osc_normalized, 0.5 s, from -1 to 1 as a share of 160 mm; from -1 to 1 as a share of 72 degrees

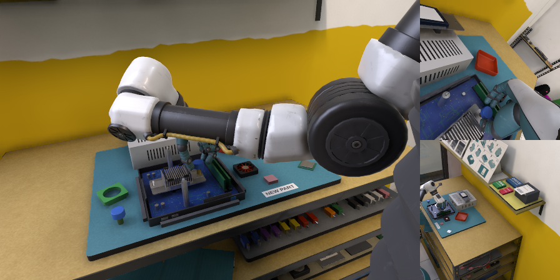R 417 -359 70, 0 0 -100, -53 -85 0, 29, tips 15 25 124, 24 69 125, 7 69 125, -10 40 66, -21 39 59. Base. Camera 233 118 356, 28 -86 -42, -96 -27 -7

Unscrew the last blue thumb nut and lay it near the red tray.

[0.000, 0.000, 0.000, 0.000, 0.000, 0.000, 0.63, -0.001, 0.030, 0.001, 0.000, -0.047, 0.000, 0.000, -0.044, 0.003, 0.000, 0.000, 0.000, 0.000, 0.000, 0.000, 0.000, 0.000, 0.000]
